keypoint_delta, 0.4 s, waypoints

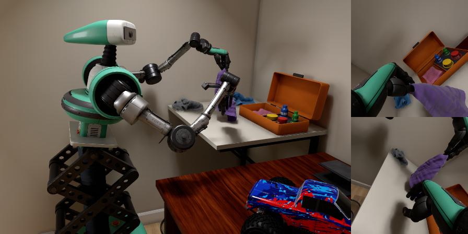R 225 395 1329, 9 98 18, -4 -18 98, 27, tips 15 26 124, 21 68 125, 4 68 125, -13 69 121, -28 71 109. L 260 231 1535, 32 94 12, -93 34 -15, 0, tips 14 -39 126, 22 -54 127, 3 -53 127, -12 -47 122, -28 -49 109. Base. Camera 498, 0 31 95, 100 -1 0

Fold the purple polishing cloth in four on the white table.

R500500500500501496500499505t500500500i500500500m500500501r500500500l500500500 L500500499t501484495i499511496m501506498r500500500l500500500 B500500500
